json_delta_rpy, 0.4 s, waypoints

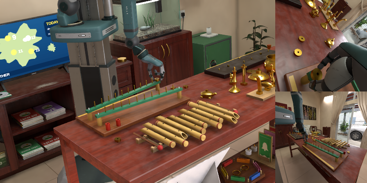R 40 452 871, 0 0 -100, -1 100 0, 19, tips 15 23 125, 16 70 126, 7 44 73. Base. Camera 1891 1069 1551, -87 -34 -36, -33 94 -10

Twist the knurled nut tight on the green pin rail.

{"arm": {"position": {"x": 0.2, "y": 0.3, "z": 0.6}, "rotation": {"roll": -0.1, "pitch": -0.1, "yaw": 0.7}, "grip": 0.04, "thumb": {"thumb_x": -15.4, "thumb_y": 11.8, "thumb_z": -0.7}, "index": {"index_x": 14.9, "index_y": -11.8, "index_z": -0.8}, "middle": {"middle_x": 0.0, "middle_y": 0.0, "middle_z": -1.3}}, "base": {"forward": 0.0, "left": 0.0, "turn_left": 0.1}}
